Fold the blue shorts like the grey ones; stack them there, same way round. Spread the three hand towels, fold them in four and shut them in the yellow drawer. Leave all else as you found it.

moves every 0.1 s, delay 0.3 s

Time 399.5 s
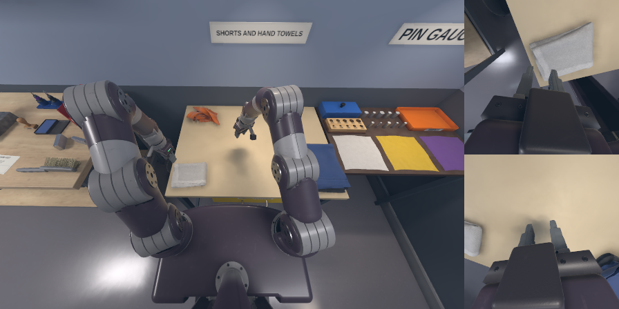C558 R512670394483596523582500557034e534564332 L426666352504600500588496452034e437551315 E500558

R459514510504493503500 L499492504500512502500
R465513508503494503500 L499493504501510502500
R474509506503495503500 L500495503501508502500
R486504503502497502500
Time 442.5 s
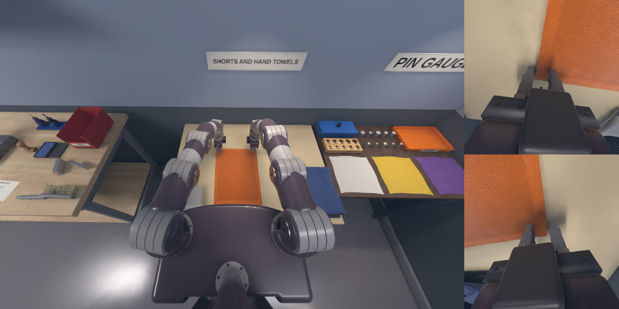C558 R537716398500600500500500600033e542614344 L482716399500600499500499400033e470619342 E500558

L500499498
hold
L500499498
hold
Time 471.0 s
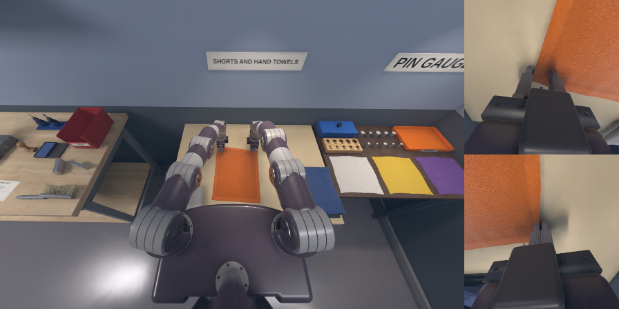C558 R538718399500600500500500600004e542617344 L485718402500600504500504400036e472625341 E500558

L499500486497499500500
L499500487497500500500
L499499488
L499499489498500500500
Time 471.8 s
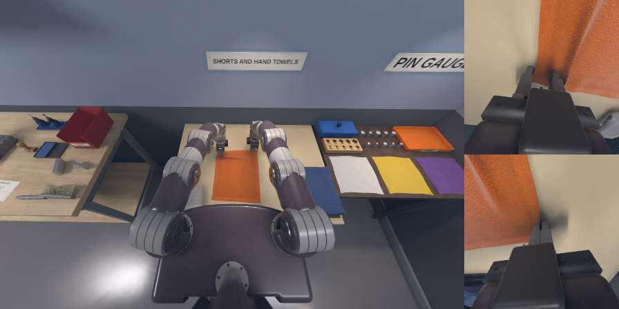C558 R538718399500600500500500600004e542617344 L485718393500600497500497400036e473617342 E500558

L500500498497500500500
L500500498495500500500
L500499498
hold
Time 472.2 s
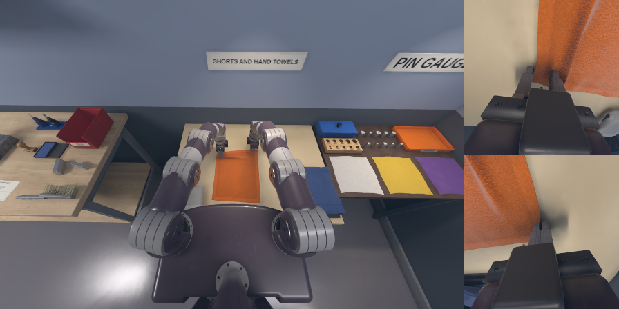C558 R538718399500600500500500600004e542617344 L485718392500600496500496400036e473617342 E500558

hold
hold
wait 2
L499500498
hold
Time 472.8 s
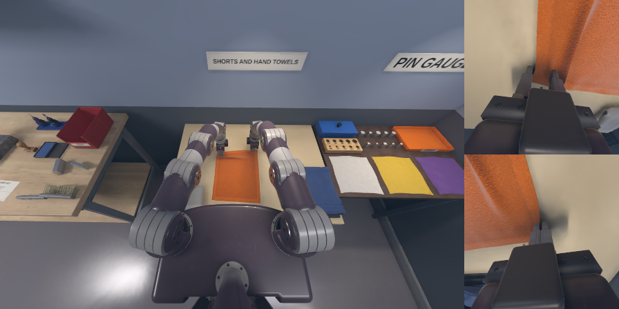C558 R538718399500600500500500600004e542617344 L485718392500600492500492400036e472620342 E500558

L500500498499500500490
L500500498499500500490
hold
L499500498
L499500498500500500490
L499500498500500500490
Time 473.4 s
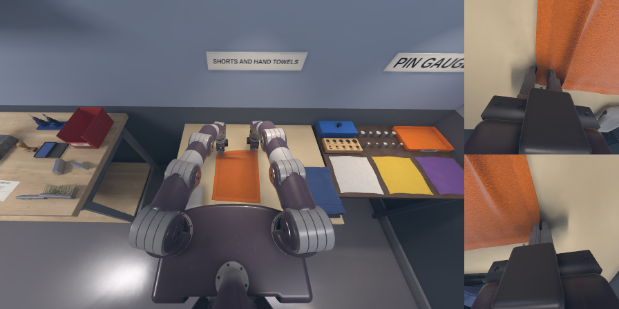C558 R538718399500600500500500600004e542617344 L485718392500600491500491400026e472622341 E500558

L499500498500500500504
hold
L499500498500500500490
L499500498500500500490
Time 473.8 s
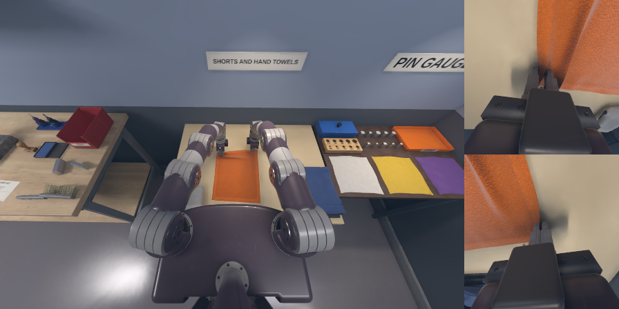C558 R538718399500600500500500600004e542617344 L485718392500600491500491400018e472622341 E500558

hold
hold
L499500499500500500495
L499500499500500500495
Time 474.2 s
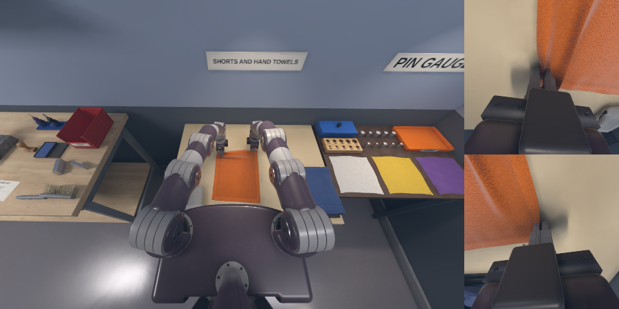C558 R538718399500600500500500600004e542617344 L485719392500600491500491400011e472622342 E500558

hold
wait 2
L499500498501500500490
hold
hold
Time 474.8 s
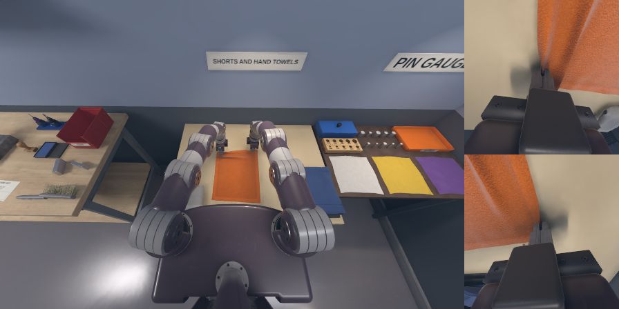C558 R538718399500600500500500600004e542618344 L485719392500600491500491400005e472622342 E500558

hold
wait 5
R500493494 L500494504502500500500
R501487489 L500487509504501500500
R501479484 L500478510506501500500
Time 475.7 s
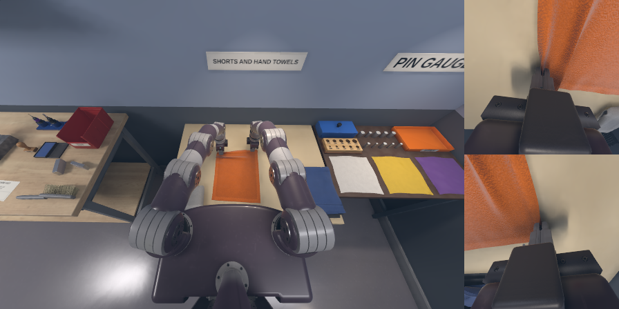C558 R538718399500600500500500600004e542617344 L485719392500600491500491400005e472621342 E500558

R501475480 L500473506507500500500
R500473478499500500500 L500471495
R500473476 L500473484
R500474477 L499474477
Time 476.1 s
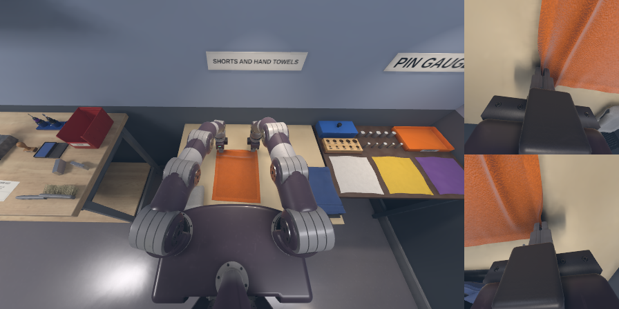C558 R538714395500600501500499600004e542608344 L485714395500600496500496400005e472616342 E500558

R499474477 L499474473
R499475476 L499475472
R499475476 L499475474
R499475476 L499475475
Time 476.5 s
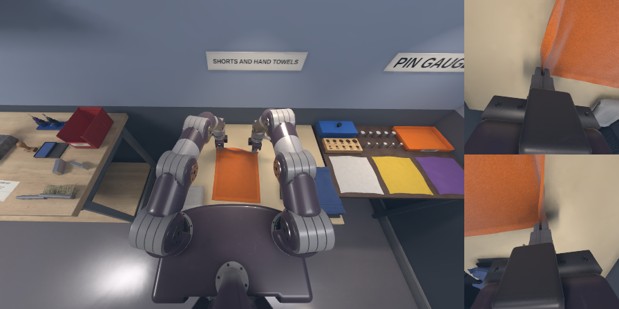C558 R538703386500600500500500600004e542591342 L485703391500600500500500400005e473597341 E500558

R499474476 L499475475
R499476474 L499477474
R499478474 L499479474
R499481472 L499481472
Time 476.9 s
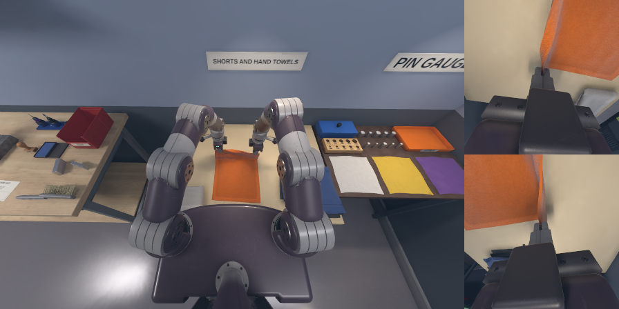C558 R538693376500600500500500600004e541577337 L484693380500600500500500400005e473581336 E500558

R499483471 L499483471
R499487469 L499486469
R499491468 L499491468
R499499467 L499500467
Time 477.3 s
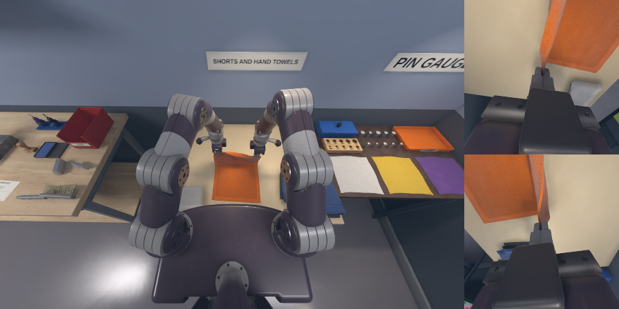C558 R537684366500600500500500600004e541565331 L484684369500600500500500400005e473569330 E500558

R499507468 L499507468
R500514469 L499513469
R499516471 L499516471
R499519472 L499518473
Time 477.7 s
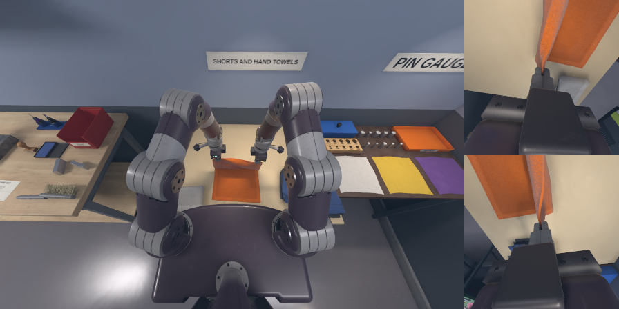C558 R537680353500600500500500600004e541558326 L483681357500600500500500400005e473562325 E500558

R499520474 L499520474
R499523475 L500523475
R499524477 L500524477
R500525477 L499525477
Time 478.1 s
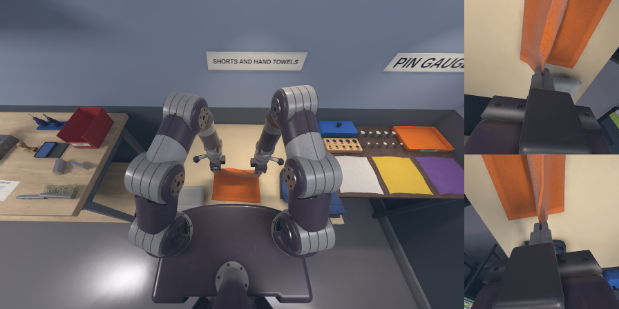C558 R537687341500600500500500600004e539561326 L483687345500600500500500400005e475564324 E500558

R500525478 L499525477
R499524478 L499524477
R499523478 L499523479
R500520481 L499520483
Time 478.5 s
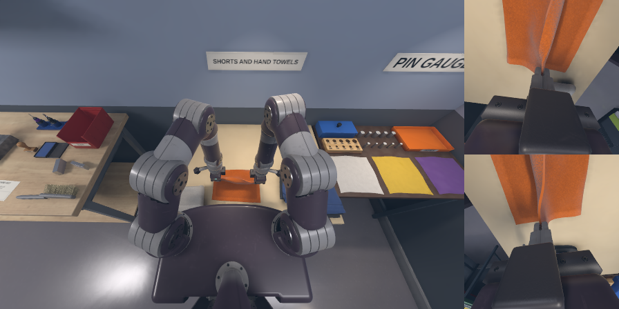C558 R536697331500600500500500600004e536570330 L483698335500600499500499400005e479571325 E500558

R500515486 L500515487
R499508493e498509503 L500508492e501509497
Re498504503
R500499499
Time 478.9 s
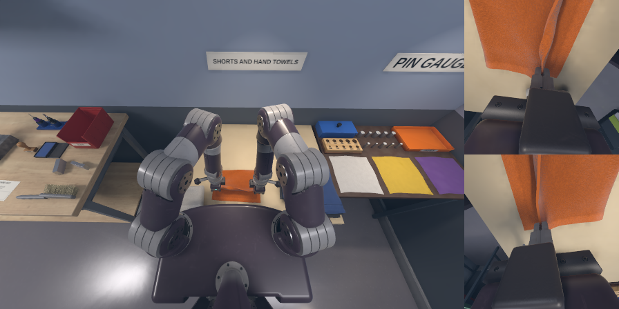C558 R536707323500600499500501600004e533581333 L482708326500600499500499400005e483580327 E500558

hold
hold
hold
hold
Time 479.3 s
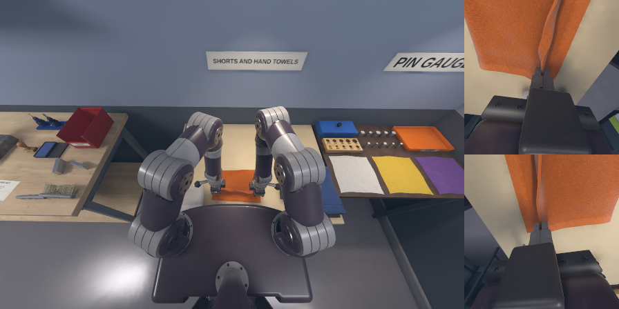C558 R536709321500600500500500600004e533583334 L482709325500600500500500400005e483582326 E500558

L500500500
hold
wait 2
R500501496 L499501497
R499503492 L499503496
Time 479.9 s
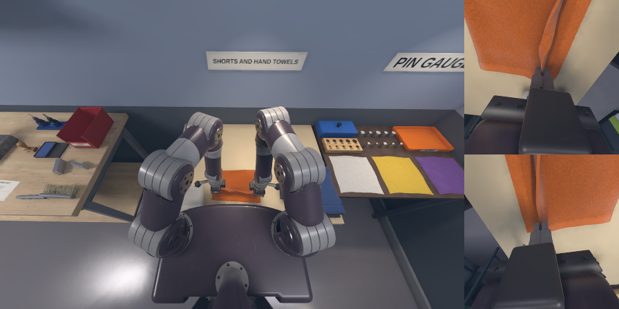C558 R536709321500600500500500600004e533583334 L482710325500600499500499400005e483582326 E500558

R499505489 L499505494501500500500
R499507487 L499507493
R499509487 L499508492
R499509487 L499508492
R499508490 L499507493
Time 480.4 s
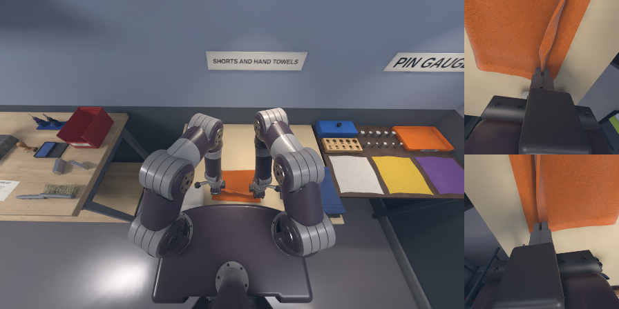C558 R536711319500600500500500600004e532585334 L482711324500600500500500400005e483584326 E500558

R499506492 L499505495
R500503496
R500501498501500500495 L500500499
hold
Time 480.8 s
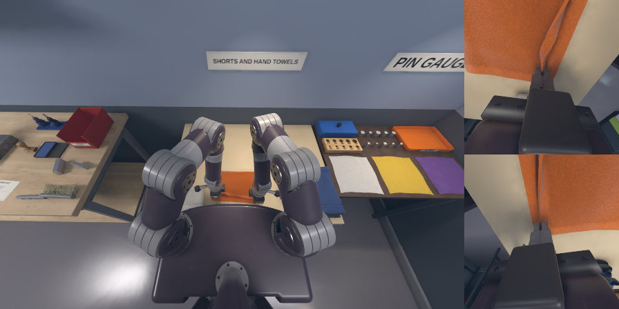C558 R536714314500600500500500600004e529591334 L482715321500600500500500400005e485588327 E500558

hold
hold
hold
hold
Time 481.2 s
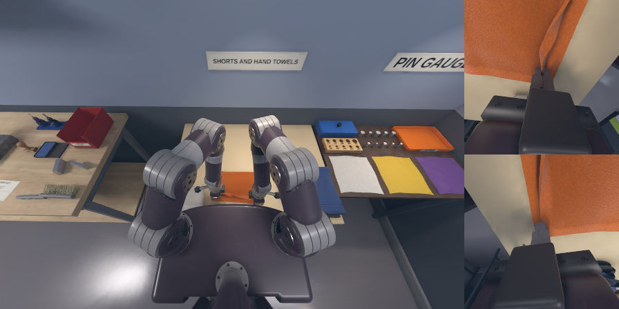C558 R536716313500600500500500600000e529592334 L482715320500600500500500400005e485588327 E500558

hold
R500499500
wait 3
R500497499 L500500499500500500511
R500493499500500500515 L500500497500500499516
R501489500 L500500493
R501486500499500500521 L500500489
R502486501 L500500485
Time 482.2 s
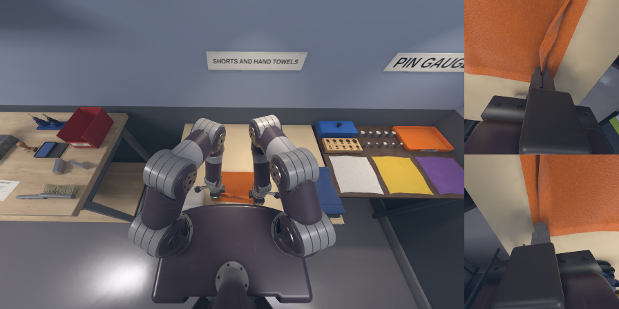C558 R536715313500600500500500600000e529592334 L482715320500600500500500400016e485588327 E500558

R504486503500500500507 L500499483
R504487505 L500499486
R504488505 L500498490500500500503
R504489504 L500496495
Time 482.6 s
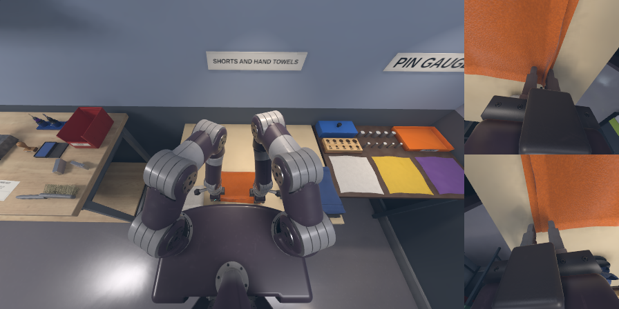C558 R536710314500600500500500600028e530586333 L482716316501600500500500400021e486589326 E500558

R503490504 L500493498500500500504
R503491503 L500489500
R503491502 L500486500500500500503
R503492502 L500483500
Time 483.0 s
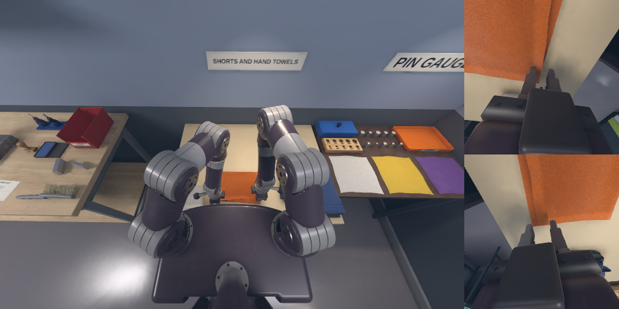C558 R538705316500600500500500600035e534580333 L482715312500600500500500400024e488589324 E500558

R502493502 L500481500
R502494501 L500483499
L499486499
R501498499 L499492500
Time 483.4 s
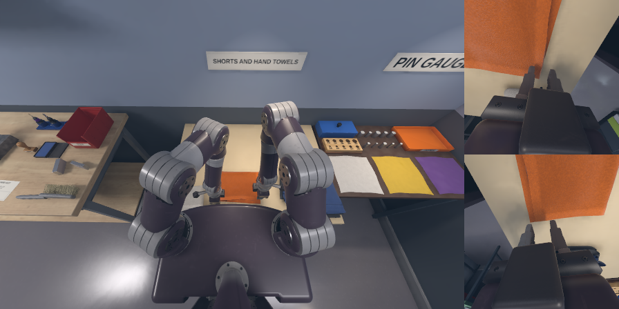C558 R539702317500600500500500600035e536576332 L482709313501600500500500400029e487583323 E500558

L500497500
hold
hold
R503493504500503500500 L500495504500497500503
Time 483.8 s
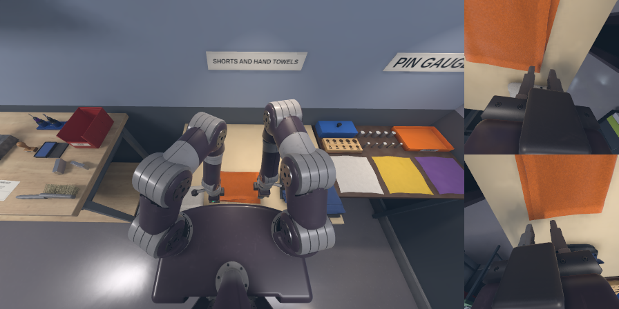C558 R540700318500600500500500600035e537574331 L482704313500600500500500400029e486577321 E500558

R508486509500507500500 L501490509500494500500
R514479514500512500500 L502486514500491500500
R517475518500515500500 L503484516501488500500
R519474519500516499500 L504483518500487500500
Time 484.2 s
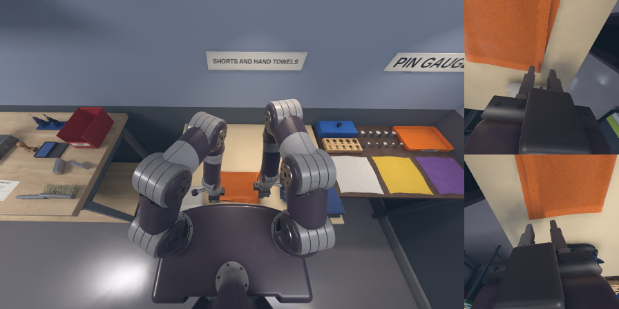C558 R540699318500600500502500600035e538573331 L482703313500600500501500400031e486577321 E500558

R519475519500517499500 L504483519500487500500
R519476518500516500500 L504484519500487500503
R519477518500516500500e518480491 L505484519500487500500e493488491
R520479517500516500500e516484493 L506484519500486500500e494490490
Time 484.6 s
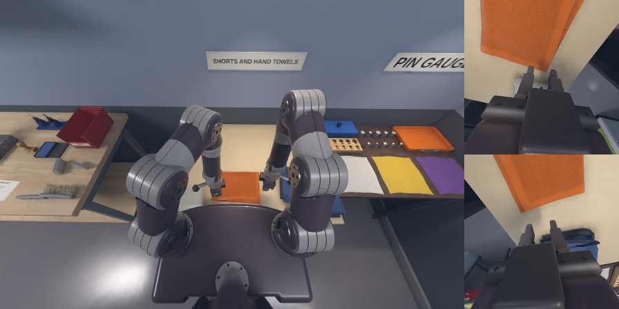C558 R547690326500600500521500598035e547562327 L483697320501600500517500402032e483570320 E500558

R521481516500517500500e515487492 L506485519500485500500
R523481517500517499500e515489490 L508486519500484500500
R524480517500516499500e514490490 L511486519500483500500
R524481516500516499500e513492491 L513486519500483500500
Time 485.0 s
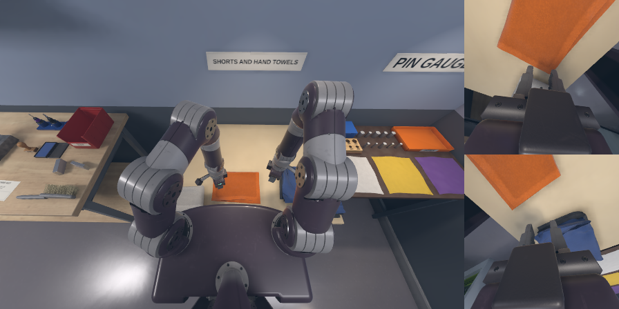C558 R555681334500600500544500590035e554554322 L485691329500600500536500407035e480565317 E500558

R524482516500517500500e512493492 L514487519500484500500
R523483515500516500500e512496494 L515488518500484500500
R523484515500516500500e511497495 L516488518500484500500
R522485514500516499500e510498497 L517489516500484500500
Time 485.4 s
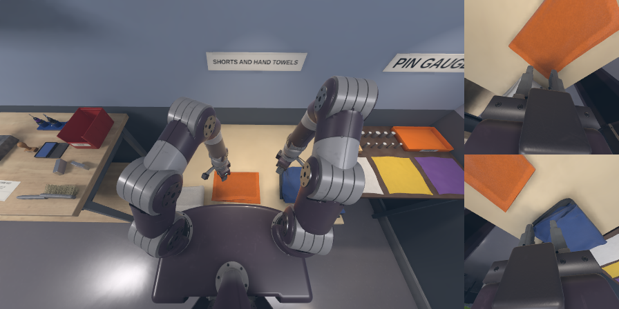C558 R565673341500600500564500577035e560550318 L490685337500600500558500418035e480562317 E500558

R522486514500516499500e510499498 L517491515500484499500
R522487514501516499500e510500499 L517492514501484499500
R522488514502516499500 L518493513500484500500
R521489513502516499500 L519494512500484500500
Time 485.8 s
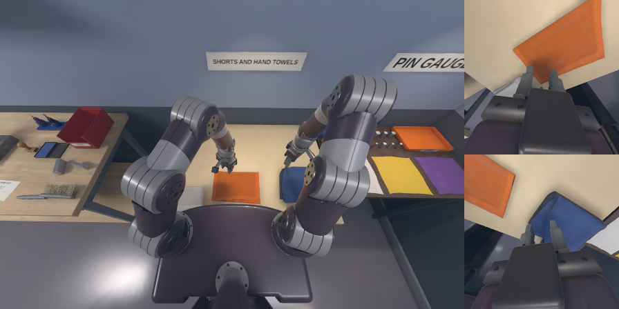C558 R575667347500600500581501559035e565548315 L497681345499600500575501434035e482561317 E500558

R521490513503516499500 L521494511500484499500
R520490513503516499500 L522494510500484499500
R520491513503517499500 L524495510500484499500
R520492512502516500500 L525496509501484500500
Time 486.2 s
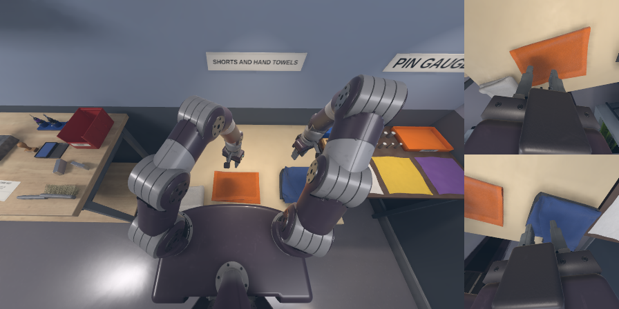C558 R585662354501600501592499538035e569548315 L504678351499600500589501454035e485563318 E500558

R520492511502515500500 L525496508501485500500
R517493509502513499500 L522497506500487499500
R511496506502510499500 L516498504500490499500
R505497503 L508499501500494499500
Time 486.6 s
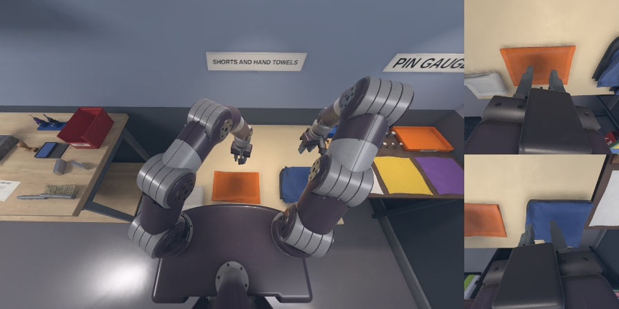C558 R594659359502600504599498515035e573549315 L515676355499600500597501476035e490565318 E500558

R501498501501502499500 L502499500
hold
hold
hold
